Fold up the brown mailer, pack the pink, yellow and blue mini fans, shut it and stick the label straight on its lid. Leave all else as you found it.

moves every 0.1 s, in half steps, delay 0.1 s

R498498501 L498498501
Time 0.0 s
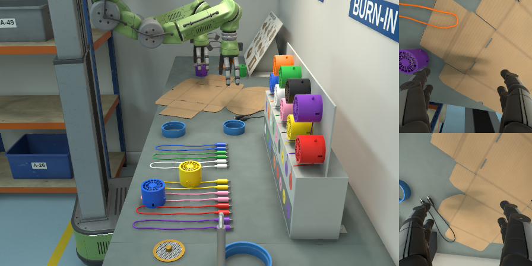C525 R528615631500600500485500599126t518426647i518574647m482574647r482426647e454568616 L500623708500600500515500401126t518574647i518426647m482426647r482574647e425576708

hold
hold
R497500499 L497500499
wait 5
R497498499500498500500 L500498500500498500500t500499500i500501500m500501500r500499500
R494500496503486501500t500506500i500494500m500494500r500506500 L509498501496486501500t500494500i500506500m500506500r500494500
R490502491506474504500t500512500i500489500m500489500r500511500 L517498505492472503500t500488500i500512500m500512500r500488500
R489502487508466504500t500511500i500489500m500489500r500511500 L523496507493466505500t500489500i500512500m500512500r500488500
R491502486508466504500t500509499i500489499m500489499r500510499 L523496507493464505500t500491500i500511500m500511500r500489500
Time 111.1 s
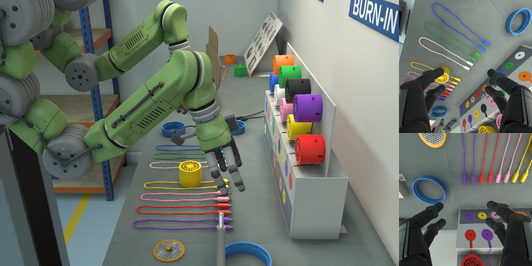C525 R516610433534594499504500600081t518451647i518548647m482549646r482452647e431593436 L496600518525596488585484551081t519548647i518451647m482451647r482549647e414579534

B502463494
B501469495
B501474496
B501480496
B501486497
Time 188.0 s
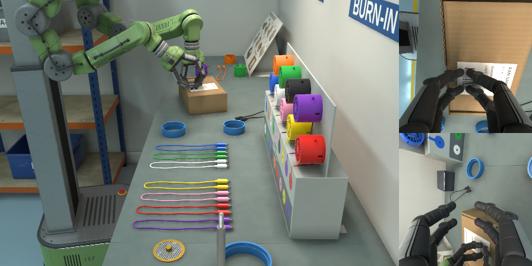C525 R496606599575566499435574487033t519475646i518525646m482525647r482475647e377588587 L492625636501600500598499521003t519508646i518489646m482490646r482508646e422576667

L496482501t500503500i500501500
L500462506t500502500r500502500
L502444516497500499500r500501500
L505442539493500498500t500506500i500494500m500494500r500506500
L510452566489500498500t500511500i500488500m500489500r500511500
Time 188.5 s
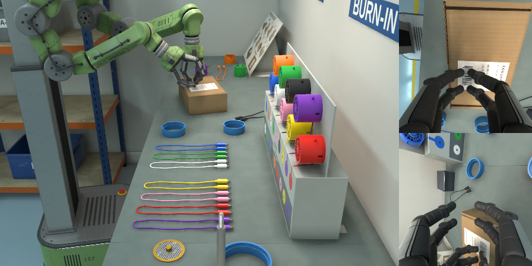C525 R496606599575566499435574487033t519475646i518525646m482525647r482475647e377588587 L492618637501600499598500521005t519511646i518490646m482490646r482510646e423573668

L513464580487500498500t500515500i500483500m500484500r500516500
L513472580487500498500t500512500i500486500m500487500r500513500
L512478566489500500500
L509484550493500498500m500496500r500504500
L505490532496500499500
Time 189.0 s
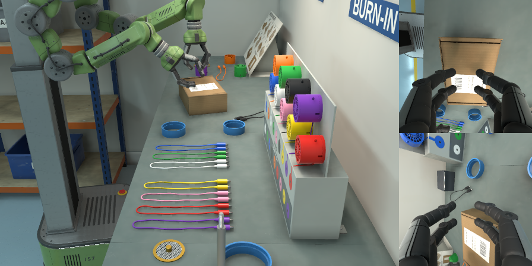C525 R496606599575566499435574487033t519475646i518525646m482525647r482475647e377588587 L496609655503599488598500521038t519527646i518473646m482474647r482526647e423571678

L502494516
hold
hold
hold
hold
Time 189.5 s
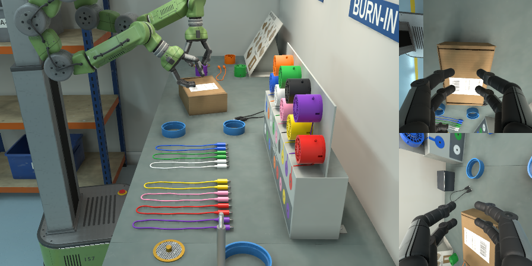C525 R496606599575566499435574487033t519475646i518525646m482525647r482475647e377588587 L496608659503599486598500521040t519528646i518472646m482472647r482528647e423571680

hold
hold
hold
hold
hold
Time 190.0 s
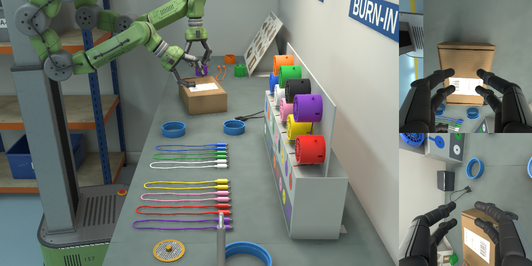C525 R496606599575566499435574487033t519475646i518525646m482525647r482475647e377588587 L497608659503599486598500521040t519528646i518472646m482472647r482528647e423571680

done
